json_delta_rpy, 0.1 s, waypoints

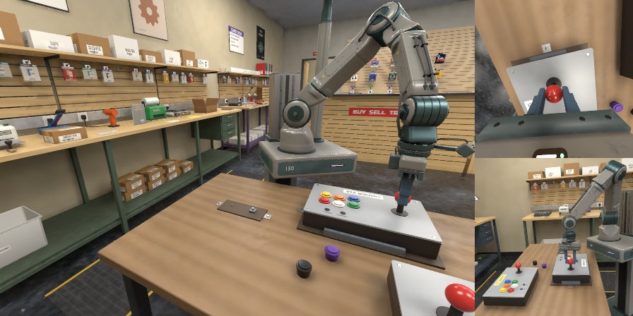R 477 134 108, 1 0 -100, 74 -67 0, 33. Base. Camera 929 -351 391, -95 10 -31, 11 99 -2

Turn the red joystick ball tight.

{"arm": {"position": {"x": 0.2, "y": 1.0, "z": -0.6}, "rotation": {"roll": 0.2, "pitch": 0.1, "yaw": -31.6}, "grip": 0.26}, "base": {"forward": 0.1, "left": 0.0, "turn_left": 0.1}}
